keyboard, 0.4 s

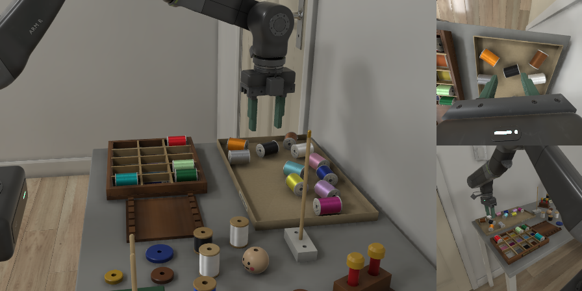R 110 391 1092, -1 100 0, 94 1 35, 51. Base. Camera 471, 0 38 93, 100 -1 0

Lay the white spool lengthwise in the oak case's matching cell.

> d73 f13 s5 q4
